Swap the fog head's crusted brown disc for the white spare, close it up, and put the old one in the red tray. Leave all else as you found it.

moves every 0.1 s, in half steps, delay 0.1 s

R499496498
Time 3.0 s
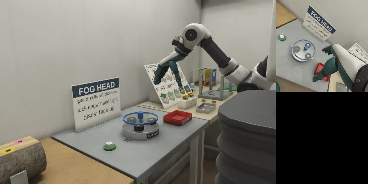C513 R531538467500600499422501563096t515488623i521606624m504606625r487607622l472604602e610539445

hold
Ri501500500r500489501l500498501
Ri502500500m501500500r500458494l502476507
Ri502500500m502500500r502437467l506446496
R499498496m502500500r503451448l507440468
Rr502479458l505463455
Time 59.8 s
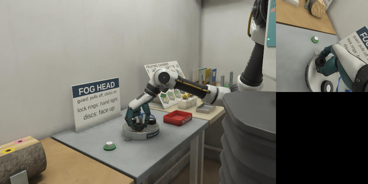C513 R499580454501600501407501464035t515522624i524571625m506572625r490540559l479540554e594546444

R499492498500380500500r500501498l500501498
R499492498498398501500
R499494496498440501500
Rr499501499l500501499
Rt501514497i499492498m500492497
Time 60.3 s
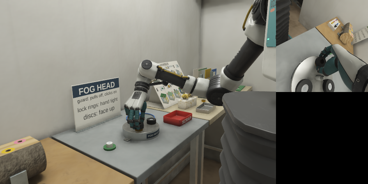C513 R499579454500600500458500409035t515522624i524571625m506571625r491541557l478541552e578542447

R502496499500500500500t501511498i499493499m501493498r499501499l500501499
Rr500502499
Ri499494499
R501496496
R501482496
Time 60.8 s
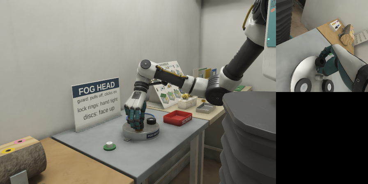C513 R499579454500600500458500409035t515521624i524571625m507571625r490543556l478542551e578542447

R501464496
R502442483502504499500
R502430462502506499500
R501442427500508500500
R502470398500508500500
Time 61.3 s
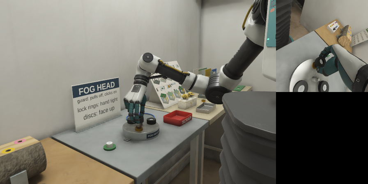C513 R499568450500600501455501410035t515521624i524571625m507571625r490543556l478542551e579542447

R503518394499510498500
R501558411499510498500t501513497m499494498
R500586444498508501500t501513498
R501594471498508501500
R501580489500506500500
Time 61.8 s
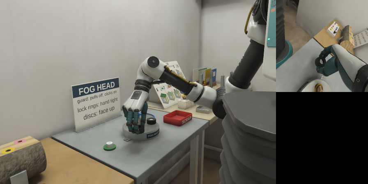C513 R499578430500600500449500414035t515521624i524571625m506571625r490543556l478542551e581553428

R501558496502504499500t501514497i499493498m500493498
R499536498t501516496i499492498
R501524498t501513498i499494499m500494499
R501510498t501512498
hold
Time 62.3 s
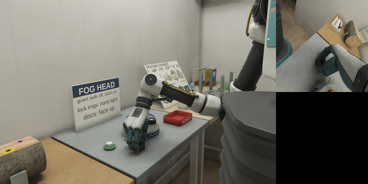C513 R500590429500600500447501415035t515521624i524571625m506571625r490543556l478542551e582555424

Rt501514497
Rt501515497i500493498m500493498
Rt501517496i499492498
Rt500509498i499495499m500496499
R499500498500500500500t500501500i499500500m500499500
Rt500498500i500502500m500502500
R499498498t500496500i500504500m500504500
R499490498t500495500i500507500m500508500r500499502l500499501
R499472498i500507500m500508500r500498504l501498503
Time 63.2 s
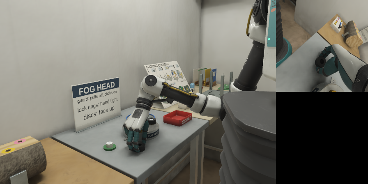C513 R500590429500600500447500415042t515517624i523574625m506573625r490543556l478542551e582555424

R500446500t500499500i500504500m500504500r500499503l501498506
R501418504i500501500r500499506l500500504
R500400516i500499500m500499500l500500502
R500398537r500500504l500500502
R500416564r500500502
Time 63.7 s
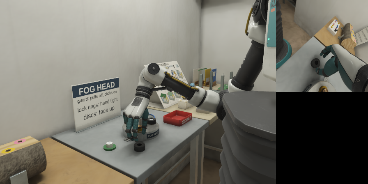C513 R499574431500600501447500415049t515515624i523579625m506579625r490541563l478540556e580550434

R499450589r500500502l500500502
R499492598
R500532585r500499501
R499556560l501499501
R501560527
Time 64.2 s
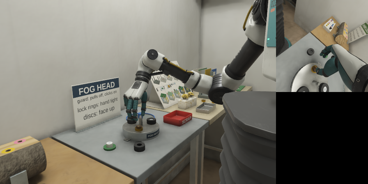C513 R499570452500600500447500415048t515515624i523578625m506579625r490540566l478540559e582541449

R500550506
R501534498
R501520498
hold
hold
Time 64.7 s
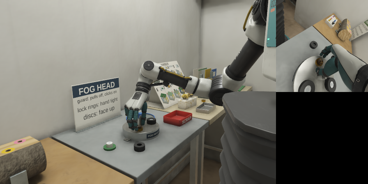C513 R499580454500600500447500415048t515515624i523578625m506579625r490540566l479539559e582543447

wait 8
R500496500
hold
hold
hold
Rt500505500i500495500m500495500
hold
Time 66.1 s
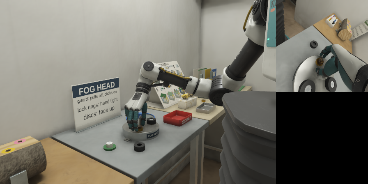C513 R499580455500600500447500415048t515516624i523578625m506578625r490540566l479539559e581543447

Rt500505500i500495500m500495500
Rt500504500i500496500m500495500
Rt500504500i500496500m500495500
Rt500504500i500496500m500495500
Rt500504500i500496500m500495500
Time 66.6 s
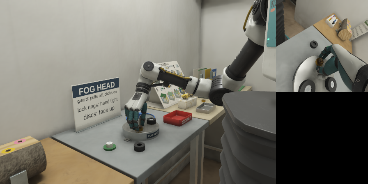C513 R499580455500600500447500415032t515523624i523570625m506570625r490540566l479539559e581543447

Rt500504500i500496500m500495500
Rt500504500i500501500m501500500
Rt500504500i500501500
Rt500501500i500498500m500498499
R501498498t500504498i500495499m500494498r500500499l500500499
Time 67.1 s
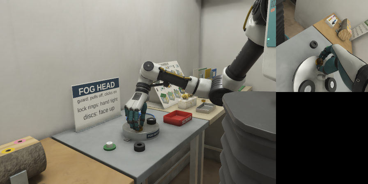C513 R499580455500600500447500415026t515528625i524569625m507568626r490540566l479539559e581543447

R501490498t500505498m500493498r500500497l500500498
R501476498t500506499l501500497
R507456504i500498500r500500497
R518434514500498500500t501505499i500497500r500500497l501500498
R537428531500492500500t501508498i499496499m499496499r500500497l500500498
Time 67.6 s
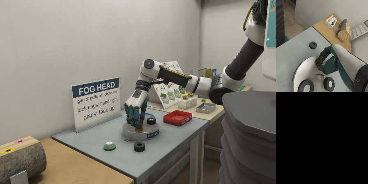C513 R500575455500600500447500415019t515530624i524565625m507564625r490540562l479539556e583540451

R559442552500482500500t501509498i499496499m499495499r500500497l500500498
R579464570500476500500t500509498i499496499l500501498
R587482578500474500500r500501498l500501498
R587492578498474501500t500509497i500495499m500495498r500501498l500501498
R587496578498474501500m500494498l500501498
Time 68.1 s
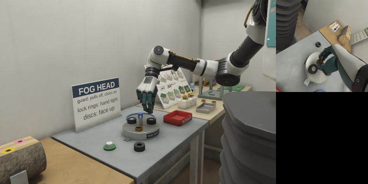C513 R516565471500600501461501408018t515532624i523564625m506564625r490540559l479540553e598521469

R587498578499474498500
R588498580501474498500r499501499l500501499
R585506577499474498500
R582518575500474500500
R573532565500474500500t500510498m500495499r500502499
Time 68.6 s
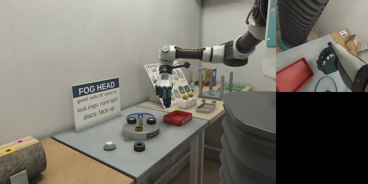C513 R537566490500600500483500402017t515531623i524563625m506563625r490541557l478542551e605507475

R557546551502478499500
R537552530502482499500
R518544514501486498500
R505528503
R499512498
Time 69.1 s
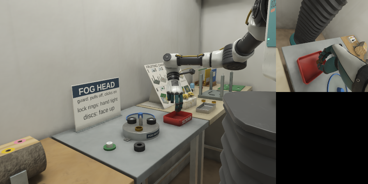C513 R548577501500600500498500400017t515532624i524564625m506563626r490543556l478542551e601515472

hold
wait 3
R499496496
hold
hold
hold
